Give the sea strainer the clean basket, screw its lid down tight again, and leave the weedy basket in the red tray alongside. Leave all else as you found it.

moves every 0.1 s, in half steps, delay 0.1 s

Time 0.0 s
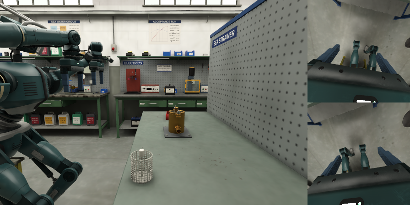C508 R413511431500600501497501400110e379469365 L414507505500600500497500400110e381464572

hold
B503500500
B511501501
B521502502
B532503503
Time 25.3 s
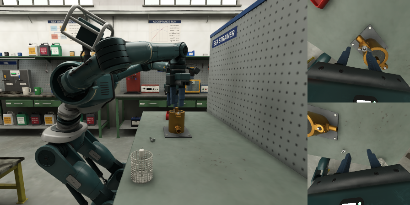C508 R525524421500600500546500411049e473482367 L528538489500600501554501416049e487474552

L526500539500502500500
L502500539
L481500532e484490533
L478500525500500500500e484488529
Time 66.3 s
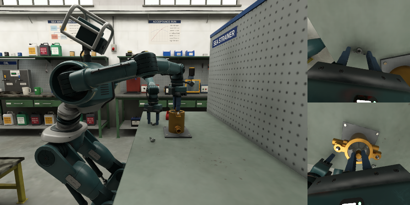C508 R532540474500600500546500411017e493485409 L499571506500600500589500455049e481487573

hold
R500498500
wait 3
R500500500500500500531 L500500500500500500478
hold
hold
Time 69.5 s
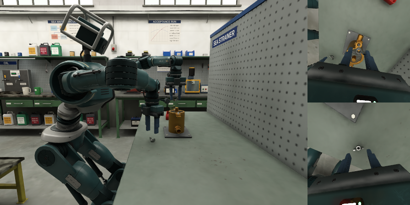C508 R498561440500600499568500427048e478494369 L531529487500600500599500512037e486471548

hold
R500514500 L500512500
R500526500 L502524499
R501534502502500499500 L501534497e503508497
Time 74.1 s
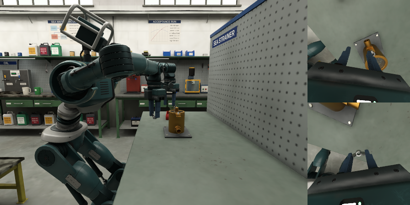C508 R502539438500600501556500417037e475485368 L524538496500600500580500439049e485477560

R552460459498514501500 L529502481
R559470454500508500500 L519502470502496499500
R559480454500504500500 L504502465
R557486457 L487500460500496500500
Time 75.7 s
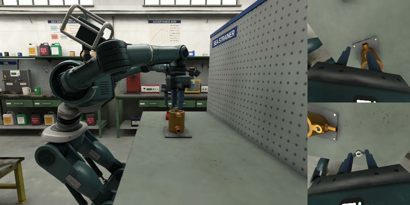C508 R525527421500600500546500411037e474483367 L527539496499600500585501448049e486477559

L511500467499496498500
L495500459
L480500459500496500500
L471500469
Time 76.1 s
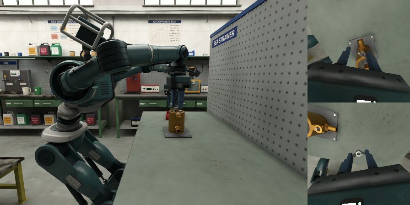C508 R525527421500600500546500411037e474483367 L529539490500600500587500450049e488477553

L468500486499498498500
L467500504499496498500
L473500518
L487500530501498502500
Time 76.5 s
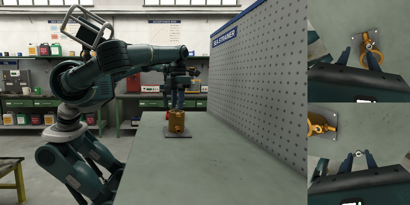C508 R525527421500600500546500411037e474483367 L522539486501600500588499453049e487476553

L502500539501496502500
L516500541
L526500534500496500500e494500516
L533502516500496500500e501500497
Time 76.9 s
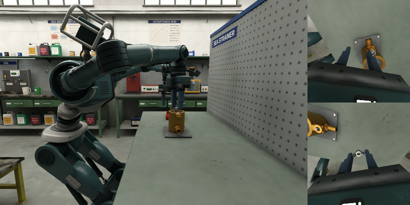C508 R525527421500600500546500411037e474483367 L522539493500600500589500454049e485476559

L531500495500496500500
L527500482500496500500
L517500470500496500500
L500500461500496500500
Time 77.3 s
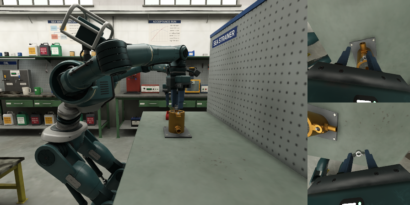C508 R525527421500600500546500411037e474483367 L528539494500600500590500457049e486477556

L485500456
L475502463499498498500
L469502479499496498500
L466500498500496500500
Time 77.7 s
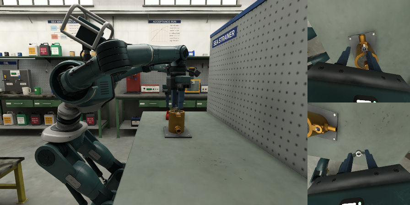C508 R525527421500600500546500411037e474483367 L526539486500600500591500460049e488476550

L471498513
L481500526500498500500
L497500537500496500500
L510500542
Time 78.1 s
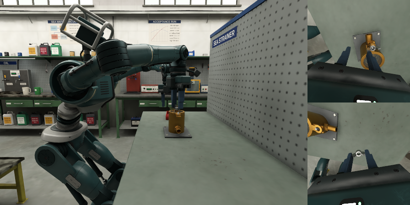C508 R525527421500600500546500411037e474483367 L521539488501600500592499462049e486475555

L521500539
L530502524
L536502502
L539500485
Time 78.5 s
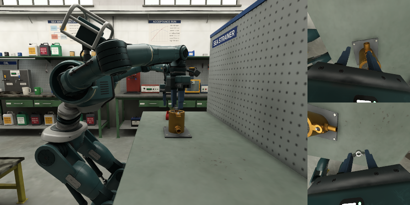C508 R525527421500600500546500411037e474483367 L525539495500600500593500463049e485476559

L536500477500504500500
L520504476500514500500
L507506475500522500500e507500475
L502506475500526500500
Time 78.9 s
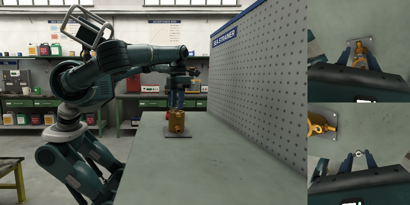C508 R525527421500600500546500411037e474483367 L531539491500600500591500458049e488478553

L500504480500522500500
L500502491500512500500
hold
hold
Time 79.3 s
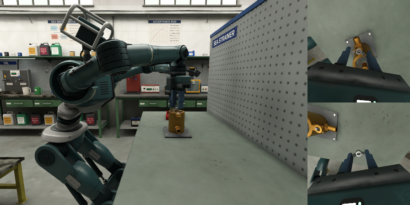C508 R525527421500600500546500411037e474483367 L531540487500600500584500445049e489479549

L500500500499500498477
hold
hold
hold
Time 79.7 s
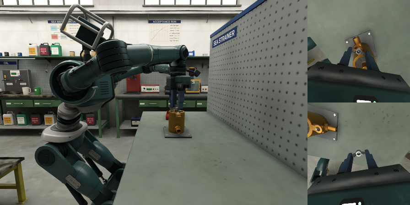C508 R525527421500600500546500411037e474483367 L531540487500600500583500445038e489478549

L500500500500502500500
L500500500501526502500
L500500500501558502500
L500500500501574502500
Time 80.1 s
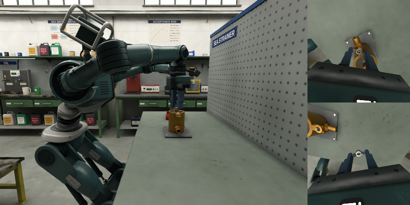C508 R525527421500600500546500411037e474483367 L531540487500600500579500438037e489479549

L500500500501578502500
L500500500503578501500
L500500500503580501500
L500500500503580501500
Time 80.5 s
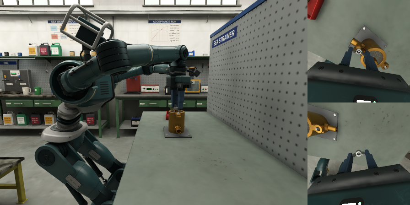C508 R525527421500600500546500411037e474483367 L531540487501600499532499405037e490482551

L502500499503580501500e502502495
L502500499503578501500
L501500497504578500500
L501500497504578500500
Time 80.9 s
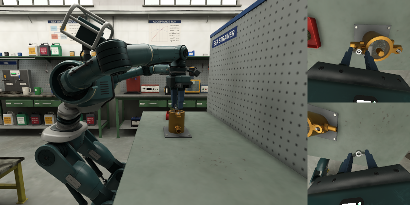C508 R525527421500600500546500411037e474483367 L531540488500600499472499404037e490483551

L501500497504578500500
L501500497504552500500
L501500497504520498500
hold
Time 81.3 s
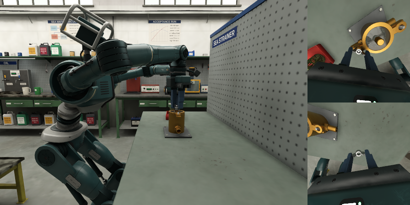C508 R525527421500600500546500411037e474483367 L531540488499600499429499430037e490485551

hold
L501500497504500498512
hold
hold
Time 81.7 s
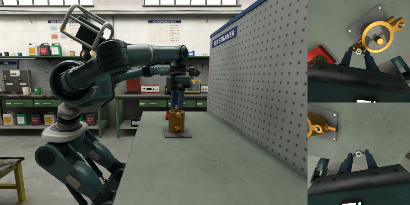C508 R525527421500600500546500411037e474483367 L531540488499600499427499432039e490485551

hold
L500500500499484498500
L499500498499444498500
L500500500500410500500e496486500
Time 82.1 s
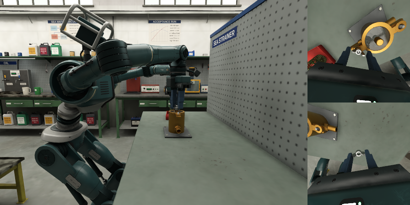C508 R525527421500600500546500411037e474483367 L532540487500600500430500428049e490485550

L500500500500398500500
L500500500499396498500
L500500500499396498500
L501500502499398498500
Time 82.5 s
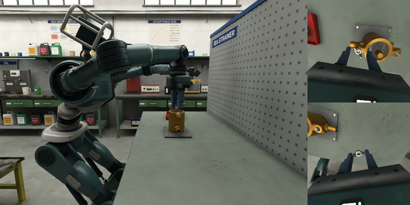C508 R525527421500600500546500411037e474483367 L531541487500600500496500400049e490482550

L500500500499398498500e497486497
L500500500497398499500
L500498500497398499500
L501500502500398500500e494482496
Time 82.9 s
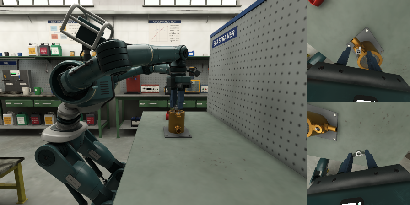C508 R525527421500600500546500411037e474483367 L531540487500600500568500427049e489480549

L500500500500396500500
L500500500499398498500
L500500500499398498500
L500500500497398499500
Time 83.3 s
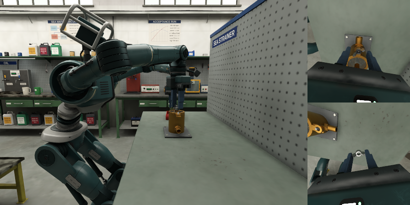C508 R525527421500600500546500411037e474483367 L532540487500600500600500496049e489477548

L500500500499396498500e495482493
L500500500500414500500
L500500500500454500500
hold
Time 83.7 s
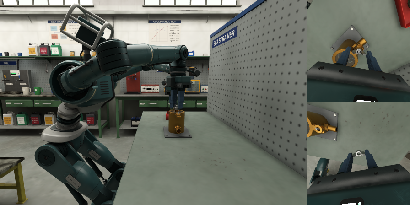C508 R525527421500600500546500411037e474483367 L531541487500600500577500564049e488474547

hold
hold
L500500500500500500477
hold
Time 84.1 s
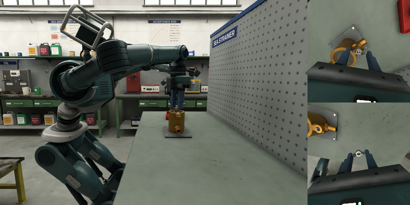C508 R525527421500600500546500411037e474483367 L532541487500600500573500569048e488473547

hold
hold
L500500500500514500500
L500500500500550500500
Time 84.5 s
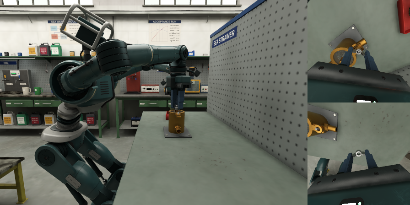C508 R525527421500600500546500411037e474483367 L532541487500600500574500568037e488473547

L500500500500578500500
L500500500501588502500e502508504
L500500500501590502500
L500500500501592502500
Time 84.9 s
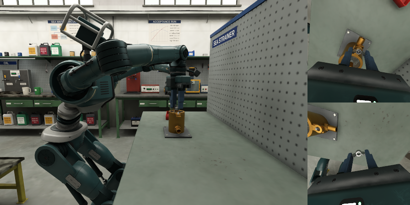C508 R525527421500600500546500411037e474483367 L532541487501600500598499517037e488475548

L500500500500478500500
hold
hold
hold
